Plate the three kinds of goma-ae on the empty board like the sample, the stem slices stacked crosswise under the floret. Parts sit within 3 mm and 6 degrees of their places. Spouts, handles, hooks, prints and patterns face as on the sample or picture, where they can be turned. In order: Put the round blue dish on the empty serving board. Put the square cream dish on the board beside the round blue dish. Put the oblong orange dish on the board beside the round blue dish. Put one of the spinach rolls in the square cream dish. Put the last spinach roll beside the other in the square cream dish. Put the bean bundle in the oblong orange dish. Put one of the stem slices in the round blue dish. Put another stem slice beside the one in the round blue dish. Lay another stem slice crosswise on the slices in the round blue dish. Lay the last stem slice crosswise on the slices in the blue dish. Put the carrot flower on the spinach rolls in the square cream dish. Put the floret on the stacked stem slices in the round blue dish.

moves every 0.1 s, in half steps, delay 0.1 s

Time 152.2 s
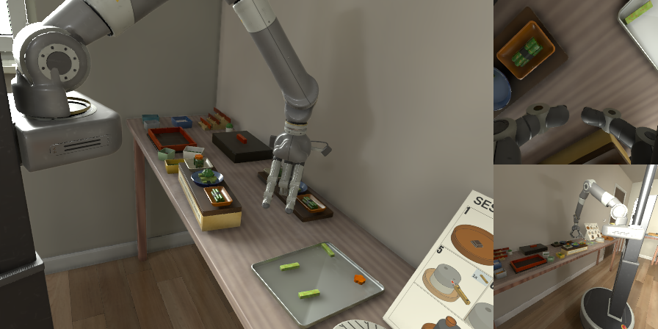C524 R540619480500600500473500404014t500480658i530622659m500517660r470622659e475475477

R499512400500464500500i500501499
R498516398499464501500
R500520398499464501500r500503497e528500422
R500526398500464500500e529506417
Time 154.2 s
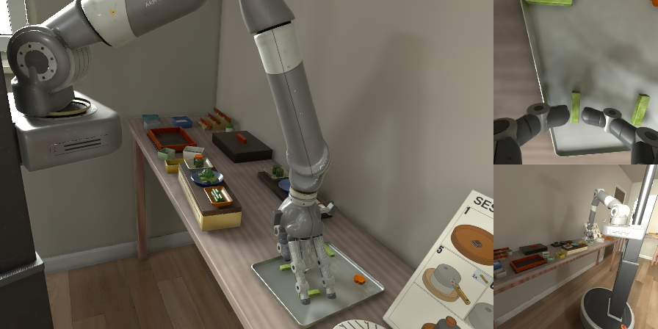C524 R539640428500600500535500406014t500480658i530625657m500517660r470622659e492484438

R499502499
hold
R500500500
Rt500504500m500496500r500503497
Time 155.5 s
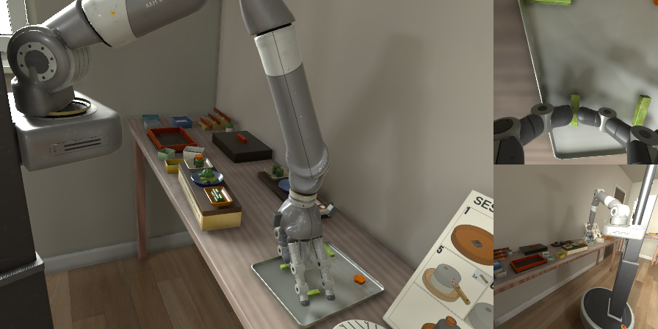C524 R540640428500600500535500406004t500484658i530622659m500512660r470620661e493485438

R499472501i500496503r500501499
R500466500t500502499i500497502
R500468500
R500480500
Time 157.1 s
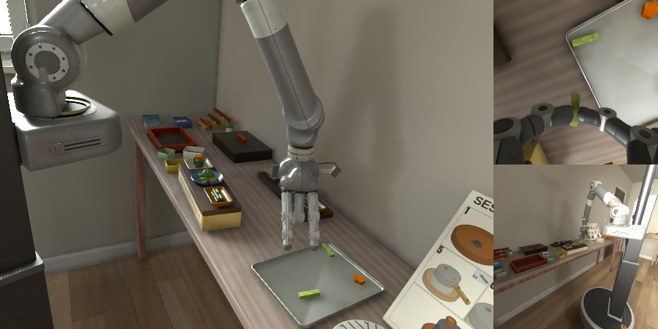C524 R542622452506600500498500400004t500485658i530616664m500512660r470616664e482473458

R509488580500534494500
R507490578500534494500
R507492578497536494500
R507496578497536494500e469520573
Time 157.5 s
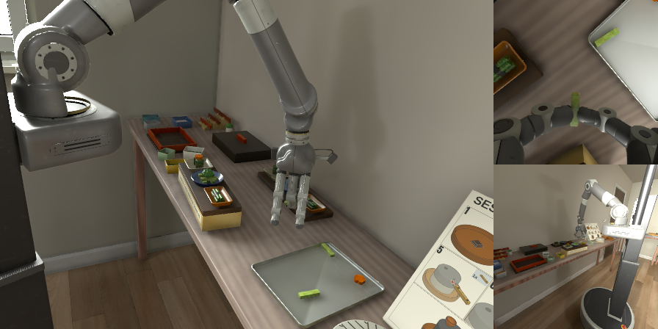C524 R543620469509600497471500404004t500485658i530616664m500512660r470616664e476474474

R506496579497536494500e471524568
R508496575497536494500
R507498578497536494500
R506500579496536496500
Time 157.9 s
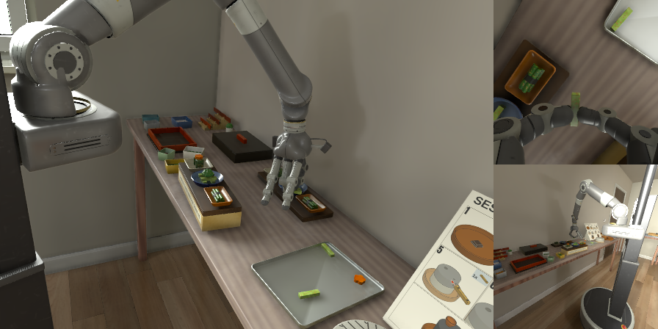C524 R545619487511599492445500416004t500485658i530616664m500512660r470616664e469479490

R507502581496534496500
R509506582496534496500
R509510582497536497500
R509514582497536497500
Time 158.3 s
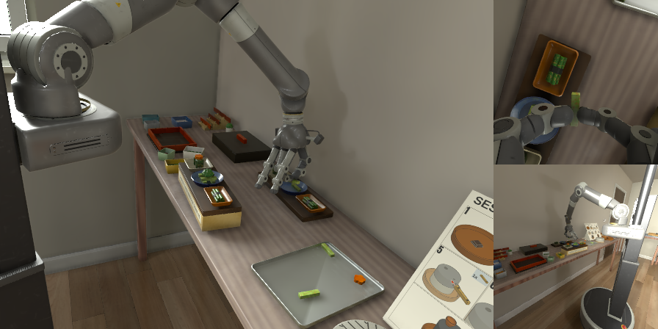C524 R547620504511598486425499434004t500485658i530616664m500512660r470616664e461490505

R509520582496536496500
R506532571496532496500
R505542555497526497500
R506542530499514499500
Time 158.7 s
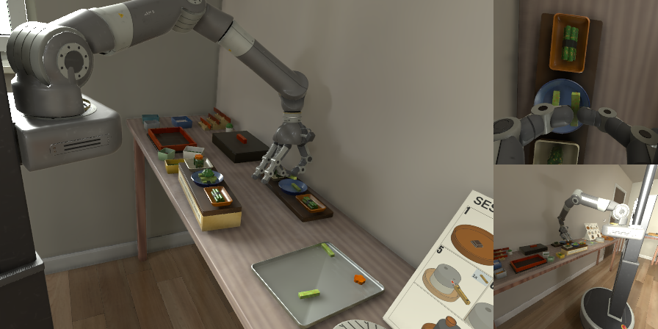C524 R548625521509598480410499456004t500485658i530616664m500512660r470616664e459506514

R504538510501504499500
R500530500
R499522499
R500514500500500500500
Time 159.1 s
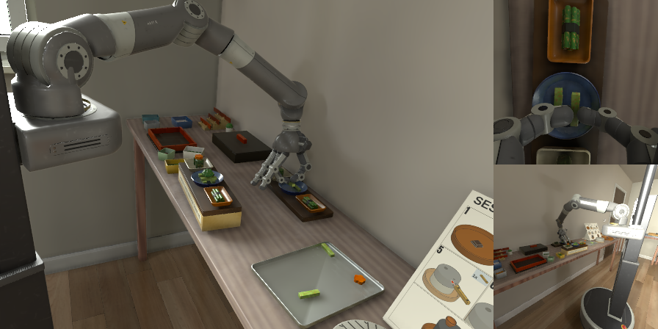C524 R549633524508598480408500460004t500485658i530616664m500512660r470616664e460515516

R500512500
hold
hold
hold
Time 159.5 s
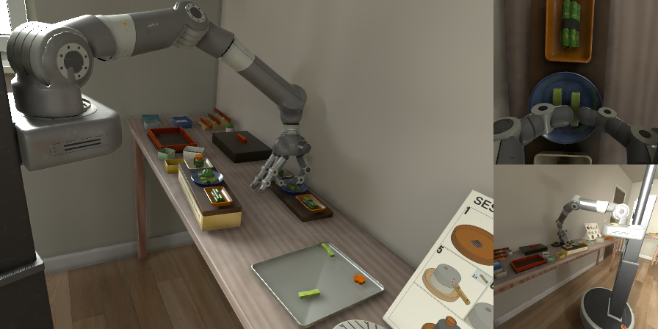C524 R549635524508597479408499460004t500485658i530616664m500512660r470616664e461517516

hold
Ri500499501m500498499r500502498
Rt500501500i500499500m500499500r500501499
Rt500499500i500500499m500501500r500501500
Rt500497500i500501500m500502500
Rt500496500m500504500
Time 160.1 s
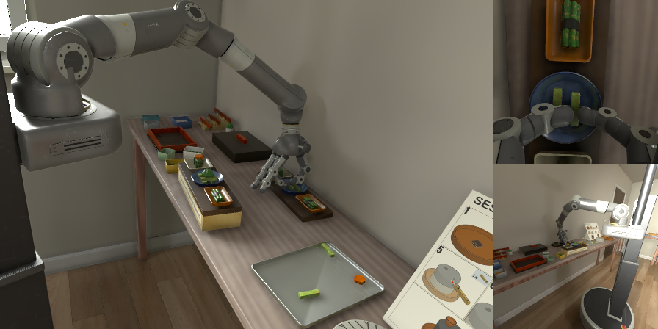C524 R549635524508597479408500460004t500485658i530615664m500512661r470614666e461517516

Ri500503498m500505500r500505496
Ri500504496r500506495
Ri500505496r500507495
Ri500504497r500505496
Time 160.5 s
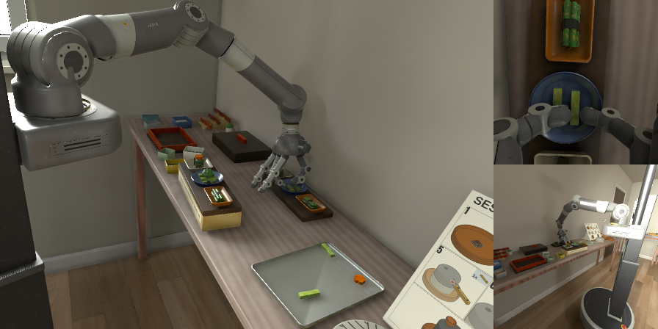C524 R549635524508597479408500460012t500481658i530616664m500516661r470619662e461517516

R500498500r500504497
R500496500i500505496
R500490500i500505495
R500482500
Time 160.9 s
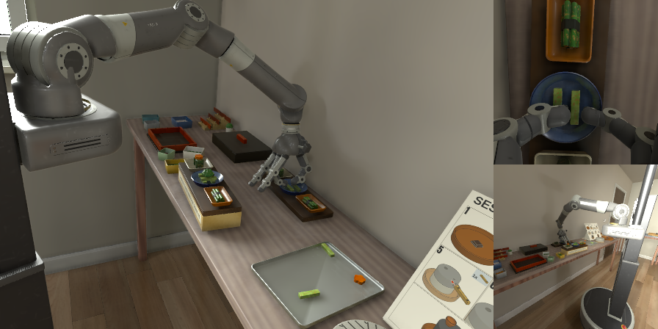C524 R549635524508597479408500460013t500481658i530620661m500517661r470623658e461517516

R500474500i500504496r500502498
R500470500
R500470500
R499476499r500503497
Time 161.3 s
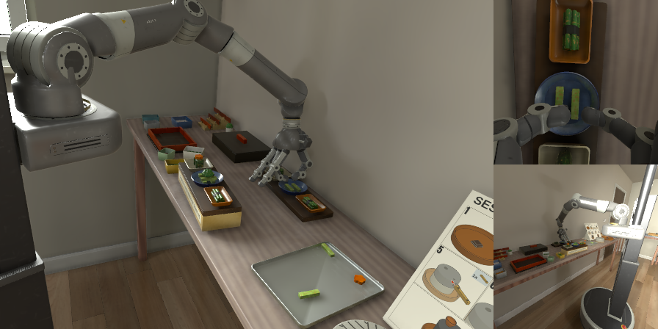C524 R549629524509598480408500460013t500481658i530620661m500517661r470623659e460513516

R501486499
hold
Ri500505496
hold
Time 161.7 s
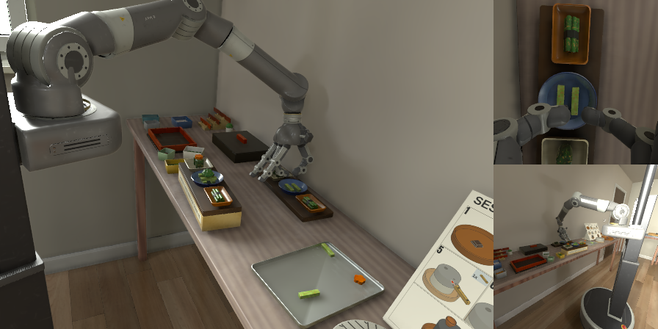C524 R549626524508598480408500460013t500481658i530621660m500517661r470623659e459511516

Rt500499500
R499494496500496500500i500501499
R502488490501490501500
R505484482501482501500
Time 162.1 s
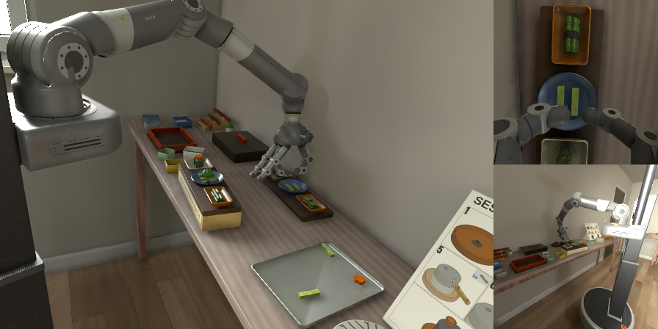C524 R549626523509597479409499459013t500480658i530625657m500517661r470622659e459510516

R507486472501474501500
R507488469501466501500m500501499
R507490466501464501500
R507492466503464503500
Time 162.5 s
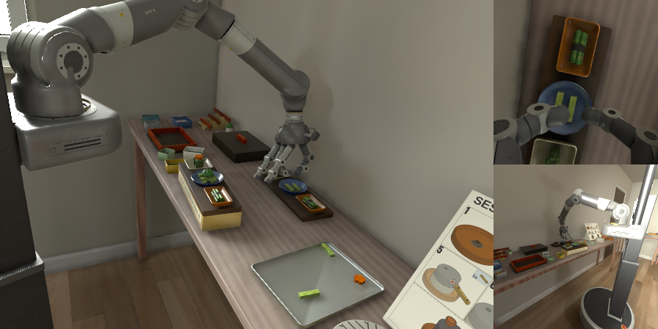C524 R550623518511598483418499442014t500480658i530625657m500517660r470622659e460503513

R507494466501466504500
R507494466500466503500
R508494468501464501500
R507496466501464501500
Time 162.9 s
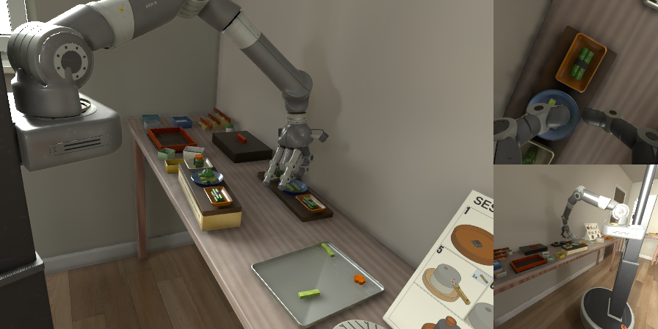C524 R552621511513598487437498422015t500480658i530625657m500518660r470622659e463496507

R507496466500464503500
R507498469500464503500
R507498469500466503500
R508498468500466503500e528478454
